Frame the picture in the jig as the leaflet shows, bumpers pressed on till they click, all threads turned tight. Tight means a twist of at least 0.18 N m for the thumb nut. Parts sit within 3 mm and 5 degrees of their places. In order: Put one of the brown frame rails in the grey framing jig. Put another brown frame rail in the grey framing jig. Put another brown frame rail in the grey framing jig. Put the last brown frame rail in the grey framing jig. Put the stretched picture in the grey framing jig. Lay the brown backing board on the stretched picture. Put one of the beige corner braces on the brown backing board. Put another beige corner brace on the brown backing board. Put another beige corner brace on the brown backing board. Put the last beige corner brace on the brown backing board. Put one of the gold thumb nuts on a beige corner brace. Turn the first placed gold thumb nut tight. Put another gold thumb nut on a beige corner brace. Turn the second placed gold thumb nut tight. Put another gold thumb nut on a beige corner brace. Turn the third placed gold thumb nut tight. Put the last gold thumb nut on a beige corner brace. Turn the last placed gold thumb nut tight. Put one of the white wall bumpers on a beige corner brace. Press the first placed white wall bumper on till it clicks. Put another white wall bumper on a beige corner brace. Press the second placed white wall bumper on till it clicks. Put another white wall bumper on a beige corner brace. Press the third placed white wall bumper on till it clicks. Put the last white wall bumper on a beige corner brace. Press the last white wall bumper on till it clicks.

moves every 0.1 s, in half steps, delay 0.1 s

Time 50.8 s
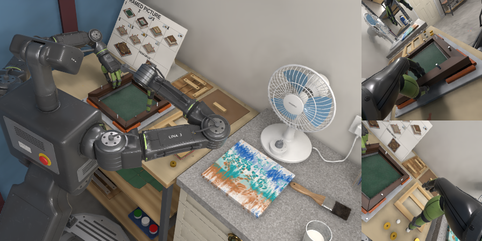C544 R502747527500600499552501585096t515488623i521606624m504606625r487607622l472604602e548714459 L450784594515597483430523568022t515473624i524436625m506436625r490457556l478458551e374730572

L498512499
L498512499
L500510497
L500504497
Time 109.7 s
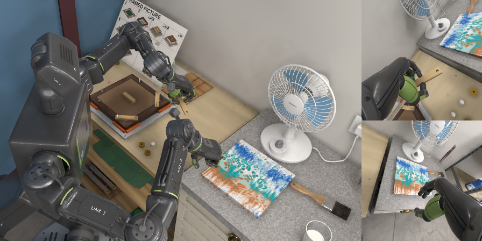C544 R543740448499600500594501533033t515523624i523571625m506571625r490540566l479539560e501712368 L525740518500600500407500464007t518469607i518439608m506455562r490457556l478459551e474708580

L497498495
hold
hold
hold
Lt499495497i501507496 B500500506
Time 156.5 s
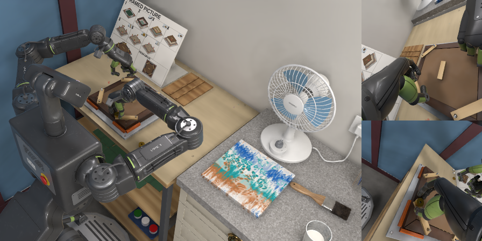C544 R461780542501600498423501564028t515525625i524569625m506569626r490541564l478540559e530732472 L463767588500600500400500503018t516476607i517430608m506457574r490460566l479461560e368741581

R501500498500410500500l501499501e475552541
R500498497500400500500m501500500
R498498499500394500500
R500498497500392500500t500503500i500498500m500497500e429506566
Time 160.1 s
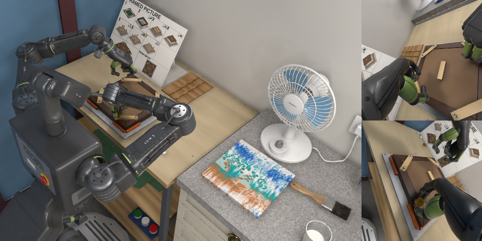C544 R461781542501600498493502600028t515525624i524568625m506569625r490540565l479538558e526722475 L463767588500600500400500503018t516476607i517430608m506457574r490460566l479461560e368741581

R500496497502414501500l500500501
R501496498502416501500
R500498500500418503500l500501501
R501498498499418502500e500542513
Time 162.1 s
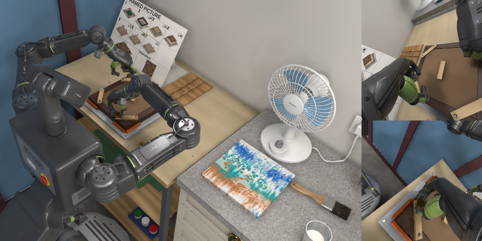C544 R461781542500600498418501557017t515528624i524559625m506562626r490540564l479539557e529729473 L463768588500600500400500503018t516476607i517430608m506457574r490460566l479461560e368741581

R500496497501578498500m499491496r500500497
R500496497501574498500r500500497l500500498
R501498496502574501500r500500497l500500498e473440499
R501498496502578501500e480482515
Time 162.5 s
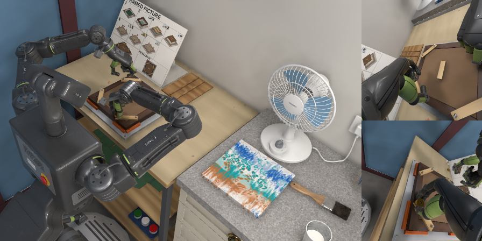C544 R461781542501600498455502589017t514528624i524559625m506562626r490540561l479540555e526715470 L463768588500600500400500503018t516476607i517430608m506457574r490460566l479461560e368741581

R501498496500582500500r500501497l500501498e480510532
R500498497500590500500
R500498497498600499500
R498496496500596497500t501507499i499497499m500494498
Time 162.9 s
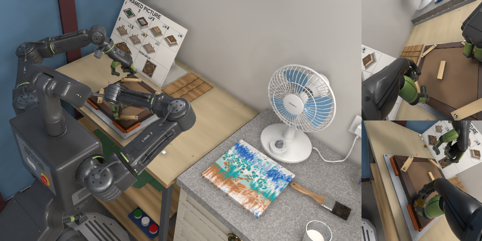C544 R462781542500600498527502596017t514529624i524559625m506562626r490541558l478541552e517711478 L463768588500600500400500503018t516476607i517430608m506457574r490460566l479461560e368741581

R499496494500578497500t500501500i500499500m500499500r500500501l500500501e443498549
R499496494501542498500t500498500i500502500m500502500e481530533
R501498496500494500500t500496500i500504500m500504500e521548509
R501500496498450499500t501495500i500508500m500506499r500499502l500499501e548542482
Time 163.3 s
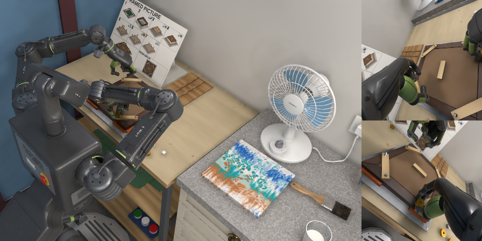C544 R461781542500600499558500582021t514527625i524561625m506565627r490541559l478541553e511713484 L463768588500600500400500503018t516476607i517430608m506457574r490460566l479461560e368741581

R501498496498416499500t501499500i500508500r500499503l500500502
R500498497500400500500i500505500m500502499r500498503l500500503
R500498497502400501500r500500502l500500503e557532448
R500500497499406502500r500500502e536506457
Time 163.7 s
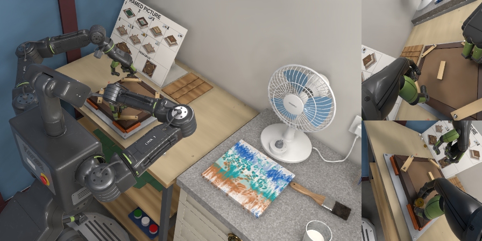C544 R461781542501600498499502600029t515525624i524569625m506569625r490539562l478541556e524722477 L463768588500600500400500503018t516476607i517430608m506457574r490460566l479461560e368741581

R500498497499414502500r500500502l500500502e520498472
R500494500502420501500r500500502
R501498498502422501500r500501503l501499502
R501498498500420503500
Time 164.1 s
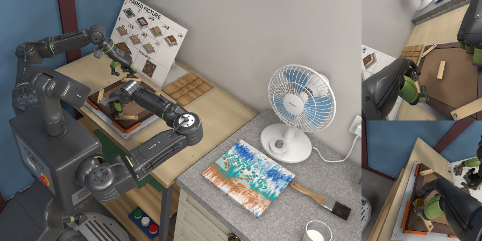C544 R461781542501600499434502575028t515525624i524569625m506569625r490539565l478540558e530728471 L463768588500600500400500503018t516476607i517430608m506457574r490460566l479461560e368741581

R501498498499418502500
R500498497500410500500
R500500497500398500500
R498500499502392501500e441530568
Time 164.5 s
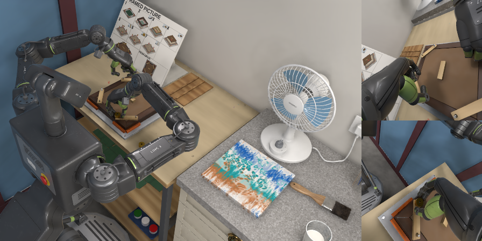C544 R461781542501600499404501527028t515525624i524569625m506569625r490540566l479539559e528738476 L463768588500600500400500503018t516476607i517430608m506457574r490460566l479461560e368741581

R498498499502392501500t500503500i500497500m500498500 Le500502500
R500498497501406498500t500505500i500495500m500495500e430478559
R501500496500430497500t500505500i500495500e442468544
R500494497501474498500t500500499i500495500m500495500
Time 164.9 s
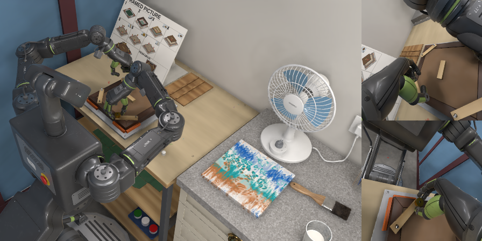C544 R461781542500600499410499456023t515527625i524565625m506566625r490540566l479539559e515741489 L463768588500600500400500503018t516476607i517430608m506457574r490460566l479461560e368741581

R500498497501522498500t500500499i500495500m500495500
R502500497500564497500i500495500m501495500
R502498497500592497500t500501500i499499500m501495500
R502498497501606498500t500502500i499498499m500499499e566478433
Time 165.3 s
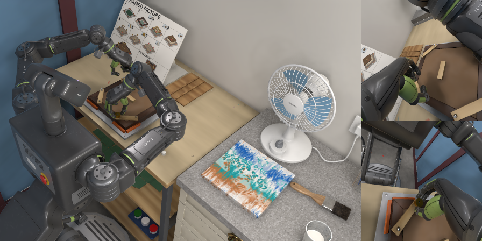C544 R461780542500600499402500479020t515526624i525561626m506561626r490540566l479539559e517739488 L463768588500600500400500503018t516476607i517430608m506457574r490460566l479461560e368741581

R501498498503608500500t501507499i499496499m499497498r500500499l500500499
R501498498502600501500t502512497i499494498m499495497r500500497l500500497e536438442
R500498497502590501500t502514497i499493498m500493497
R500496497502582501500i499493498r500500497l501500497
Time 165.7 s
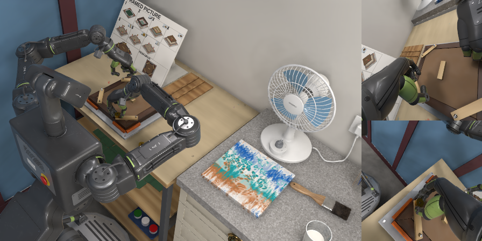C544 R461781542501600498419501558018t514527624i524560625m506560625r490540564l479539557e529727472 L463768588500600500400500503018t516476607i517430608m506457574r490460566l479461560e368741581

R500496497502576501500r500500497l501501498
R500498497500572500500t503513497r500500497l501501498
R498498496501570498500r500500497l500500498e463430501
R498498496501574498500e475474516
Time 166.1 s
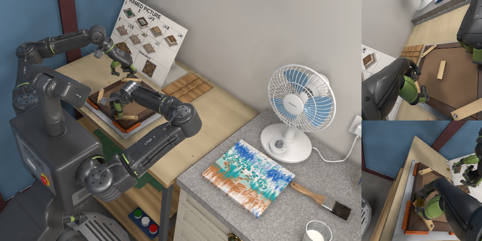C544 R461781542500600498461502592018t514527624i524560626m507561625r491540560l479540554e524710469 L463767588500600500400500503018t516476607i517430608m506457574r490460566l479461560e368741581

R500498497501580498500t504513497r500501497l500500498e481506531
R501498498501588498500
R500498497501598498500
R498496496501598498500t502508498i499496498m499495498
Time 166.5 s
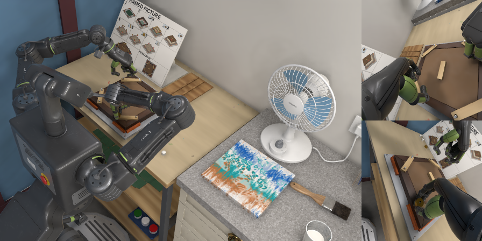C544 R462781542500600499516501599018t514528624i524560626m507561625r491541558l479540552e520710474 L464768588500600500400500503018t516476607i517430608m506457574r490460566l479461560e368741581

R497496498500580497500t500501500i500499500m500499500r500500501e446508552
R497498498500554497500t500498500i500502500m500502500l500500501e469528542
R500498497500526500500t500496500i500504500m500504500
Rt500495500i500508500m500506500r500499501l500500502
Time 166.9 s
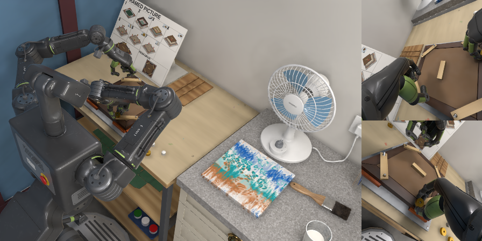C544 R461781542500600499562501578021t514526624i525562626m507563626r491541558l479540553e510710484 L463768588500600500400500503018t516476607i517430608m506457574r490460566l479461560e368741581

Rt501499500i499507500m500505500r499500503l500500503
Rr499500504l500500503
R500498497500492497500t501502500i500501500m500501500r500499503l500500503e506512502
R500498497500472500500r500500502e532532492
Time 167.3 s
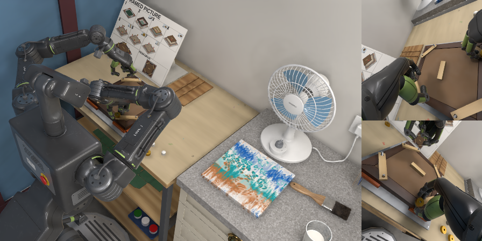C544 R461781542500600499563501578030t515524624i524569626m507569626r490540562l478540556e509711485 L463767588500600500400500503018t516476607i517430608m506457574r490460566l479461560e368741581

R502498497500446500500i500499500r500500502l500500502
R504498495500418500500r500500502
R501496496500402500500r500500502
R500498497502402501500r500500502l500499501
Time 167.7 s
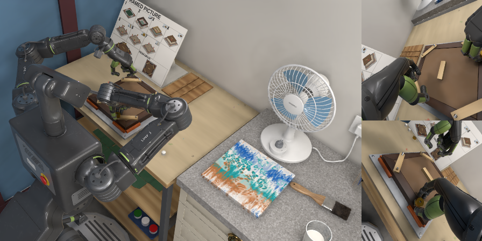C544 R461781541501600498511502599028t515525624i524568626m507569626r490540565l478540558e523719477 L463768588500600500400500503018t516476607i517430608m506457574r490460566l479461560e368741581

R500498497502406501500
R501498498502412501500
R500498500502418501500
R498498499502420501500l501500500e510540500
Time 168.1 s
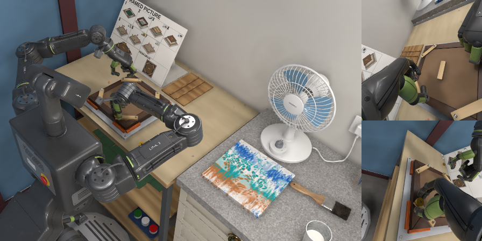C544 R461781541501600499454502589028t515525624i524568626m507569626r490540566l478539559e530726471 L463768588500600500400500503018t516476607i517430608m506457574r490460566l479461560e368741581

R500498497500420500500
R501496498500420500500
R501498498500412500500e477548538
R500498497500402500500
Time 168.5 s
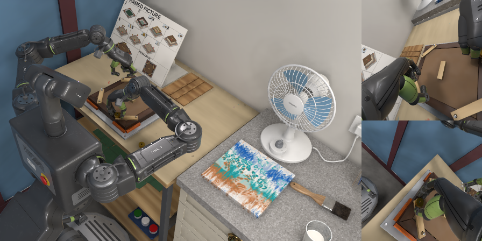C544 R461781542501600499412501547028t515525624i524568626m507569626r490540566l479539559e530736473 L463768588500600500400500503018t516476607i517430608m506457574r490460566l479461560e368741581

R500498497500394500500
R500498497500390500500e431516571
R500500497500402500500t500505500i500494500m500494500e430484562 Le498496499
R498498499500424500500e441468542
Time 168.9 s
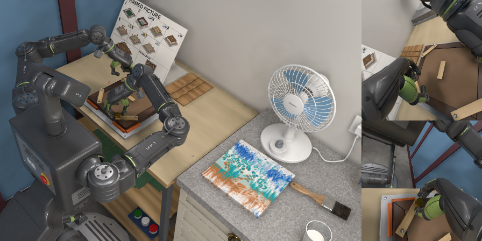C544 R461780542500600499404499472028t515525624i524568626m507569626r490540566l479539559e520743486 L463767588500600500400500503018t516476607i517430608m506457574r490460566l479461560e368741581

Rt500505500i500494500m500494500
R500494497501512498500t500499500i500498500m500494500
R501498496501556498500m500494499
R502498497501588498500t500500499m500496499
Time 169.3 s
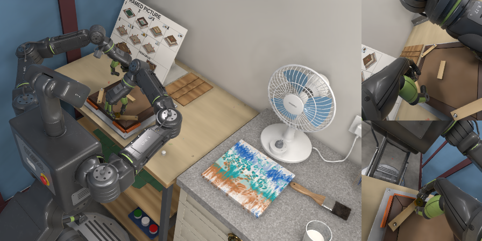C544 R461780542500600499406500467020t514526625i524563626m507561626r490540566l479539559e517739488 L463767588500600500400500503018t516476607i517430608m506457574r490460566l479461560e368741581

R502498497500604500500t501508498i499495498m500498498
R502498497500608500500t502514497i499493498m499496498r500500498l500500498e559464432
R500498497502602501500t503516496i499492498m499493497r500500497
R500498497502592501500i499493498m499492497r500500497l501500497
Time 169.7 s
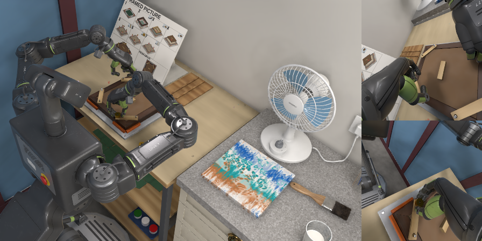C544 R461781542501600498406502533018t514528624i524561626m506562626r490540565l479539558e527736478 L463767588500600500400500503018t516476607i517430608m506457574r490460566l479461560e368741581

R498498496502584501500r500500497e505422465
R498498496502578501500r500500497l501501498
R498498496502576501500r500500497l500500498
R498498496500574500500e467432500
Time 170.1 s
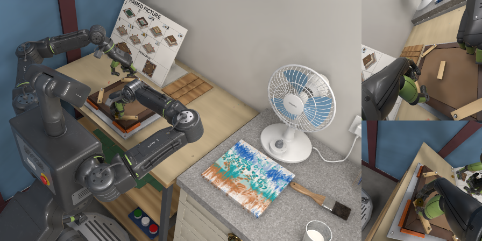C544 R461781542500600499442501582018t514528624i524561626m506561626r490540561l479540555e529720470 L463768588500600500400500503018t516476607i517430608m506457574r490460566l479461560e368741581

R498498496500576500500r500500497l500500498e475474516
R498498496501582498500e481508531
R500498497501590498500
R500498497500600500500t503514497i499492498r500501499l500501498
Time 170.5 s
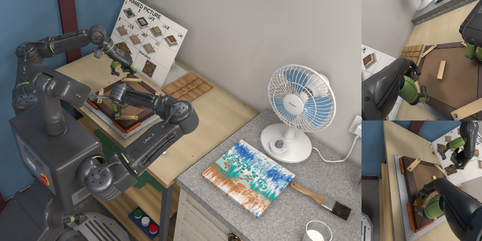C544 R462781542500600498497502600017t514529624i524561626m506561626r490539558l479540553e524713472 L463768588500600500400500503018t516476607i517430608m506457574r490460566l479461560e368741581

R497498498501598498500t502508498i499495499m500495498l500500499
R497498498501580498500t500501500i500499500m500499500r500500501l500500501e439496551
R498498496501546498500t500498500i500502500m500502500r500499501e474524536
R498498496500498500500t500496500i500504500m500503500e516546512
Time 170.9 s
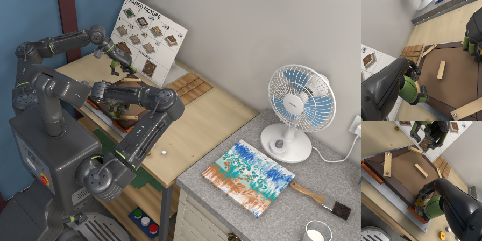C544 R462781542500600499557501582019t514528624i524562626m506563626r491540558l479540553e512710482 L463768588500600500400500503018t516476607i517430608m506457574r490460566l479461560e368741581

R500498497500454500500t500495499i500505499m500504499e545544485
R502498497500418500500t500498500
R501498496500402500500i500504500m500504500r500500501l500499501
R500496497500400500500t501501500m500502500r500500504l500499503e557534451
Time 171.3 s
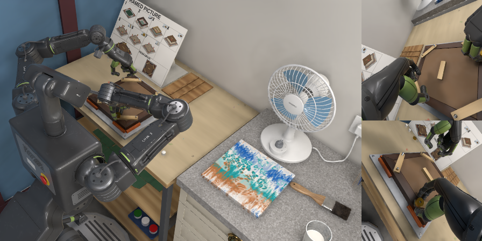C544 R462781541500600498511502599028t514524624i524567625m506568626r491539559l478540554e524721477 L463767588500600500400500503018t516476607i517430608m506457574r490460566l479461560e368741581

R498498499502404501500t501501500r500500503l500499504e536506457
R498498499502412501500e522498469
R500496500502420501500r500500502l500500503
R501496498502422501500l501500502
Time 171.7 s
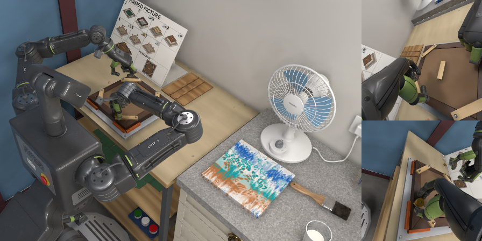C544 R461781541501600498447502585029t514525624i524569626m506569626r491539563l478539558e529724470 L463768588500600500400500503018t516476607i517430608m506457574r490460566l479461560e368741581

R501496498502420501500r500500502
R501498498502418501500
R500500497500410500500r499501501l500500501
R500500497500400500500r499501501e458548559
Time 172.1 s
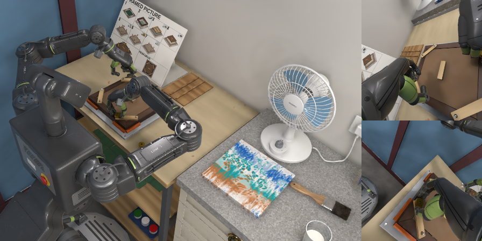C544 R461781542500600499411501546029t514525624i524569626m506569626r491539564l479539559e530734473 L463768588500600500400500503018t516476607i517430608m506457574r490460566l479461560e368741581

R498498499500392500500r500501501
R498498499500390500500i500498500m500498500e427510572
R500498497500404500500t501504500i500494500m500494500r500500501e430482559 Le502506501
R500498497501428498500e442472544
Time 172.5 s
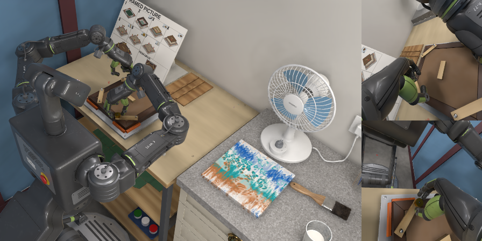C544 R461780542499600499407499463026t515526624i524566626m506566626r490540566l479539560e516740489 L463767588500600500400500503018t516476607i517430608m506457574r490460566l479461560e368741581

R501498496501470498500t500504501i500494500m500494500
R501496498501516498500t500499500i500494500m500494500e510490490
R502500497501560498500i500494500m500494500
R502500497501590498500i499499499m500497499
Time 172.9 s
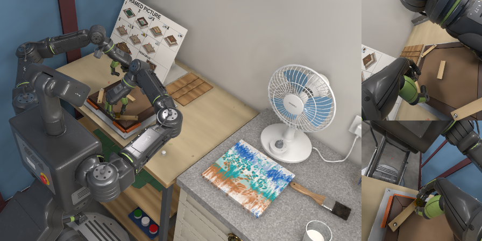C544 R461780542500600499408500461019t515526625i525561626m506560626r490540566l479539560e514738490 L463768588500600500400500503018t516476607i517430608m506457574r490460566l479461560e368742581

R502498497500606500500t501509498i499497498r500500499l500500499
R501498498500610500500t502515497i499496498m500495497r500500497l500500498
R501498498500602500500t502517496i499494498m500492496l501500497e538444443
R501498498502592501500t502515497m499491496r500500497
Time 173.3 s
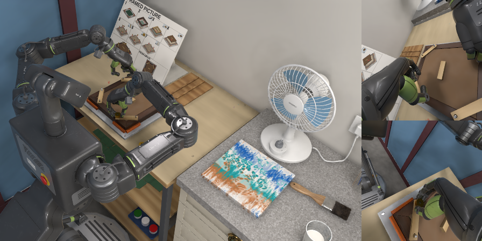C544 R461781542501600498406501535017t515528624i524560625m506561626r490540564l479539558e527735477 L463768588500600500400500503018t516476607i517430608m506457574r490460566l479461560e368742581

R500498497503584500500t501514497m499490496r500500497l501501497
R500496497503576500500r500500497e482410478
R500498497502572501500r500500497l500500498
R500498497500572500500t501512497m500491496r500501497l500500498
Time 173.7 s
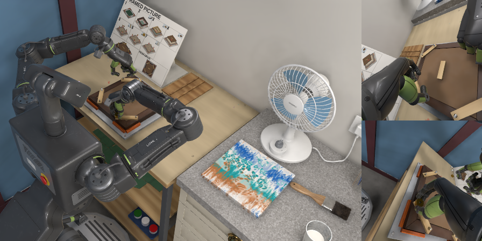C544 R461781542501600499443501582017t515529625i524560625m506562626r490540561l479540555e528718470 L463768588500600500400500503018t516476607i517430608m506457574r490460566l479461560e368742581

R501498496500576500500t501509497i499496499m500492496l500500498e473468512
R501498496500580500500t501511497i499495499m500491496r500501498l500501498e486510527
R500498497502586501500t501512497i499494499m499490496r500501498l500501498
R500498497500596500500t501513497i499493498m499489496
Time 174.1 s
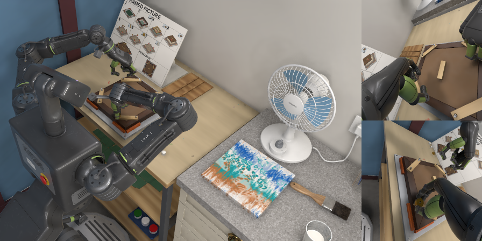C544 R462781542500600499505501600017t515529624i524560626m506562626r490541557l478540552e520709474 L463768588500600500400500503018t516476607i517430608m506457574r490460566l479461560e368742581

R498498496500598500500t501508498i499496498m500493497
R498498496501582498500t500502499i500499499m500498499r500500501l500500501e447506550
R499498494500558500500t500499500i500502500m500502500e470528540
R501498496497530500500t500497500i500504500m500504500
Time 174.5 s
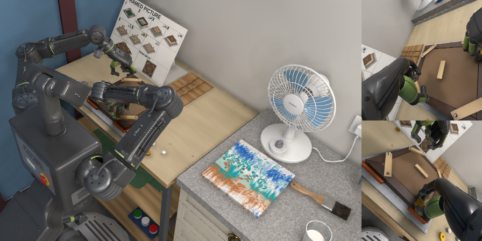C544 R462781542501600500557500582019t514528624i524561625m507563626r490541557l478541552e510707482 L463768588500600500400500503018t516476607i517430608m506457574r490460566l479461560e368742581

Rt501495500i500508500m500506499r500499501l500499501
Rt501495500i499508500r500500503l501499504
Rt501499500i499505500m500502499r500500504
R498498499500494500500t500501500i499501500r500500503l500500503e506512502
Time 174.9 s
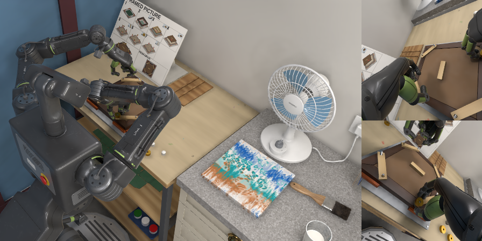C544 R462781542500600498563501577031t515523624i524569625m506569625r491541560l479540555e509710484 L463767588500600500400500503018t516476607i517430608m506457574r490460566l479461560e368742581

R498498499500474500500i500499500r500500502l500500503e532532495
R500498497502448501500t500501500r500500502l500500502
R501498496502420501500l500500502
R501498496500402500500r499500502
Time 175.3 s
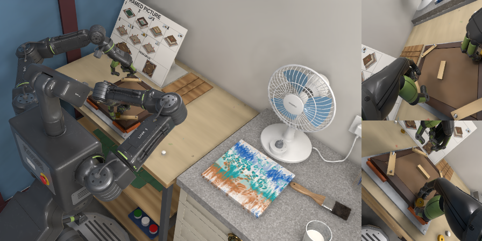C544 R461781542500600498540501592029t515525624i524569625m506569625r491541563l478540558e515715482 L463768588500600500400500503018t516476607i517430608m506457574r490460566l479461560e368742581

R500498497500402500500r499500502
R500498497502408501500r500500502
R500498497502414501500
R501496498502416501500
